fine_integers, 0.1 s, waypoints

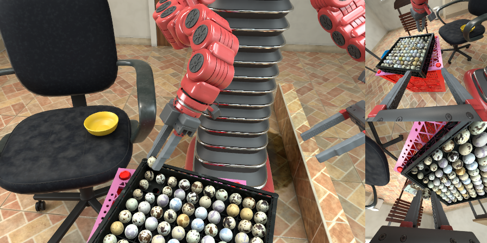R 603 -231 830, 29 -47 -83, 85 53 0, 24. L 551 117 861, 18 -80 -57, -98 -8 -20, 80. Camera 1037 -119 1278, -79 -9 -61, -11 99 0
60322,-23130,82987,12633,22714,-3860,2404,55114,11671,86087,16927,-17350,10812,8000

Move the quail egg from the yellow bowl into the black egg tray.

60272,-23316,80847,12712,22679,-3829,2295,55111,11661,86087,16921,-17434,10734,8000
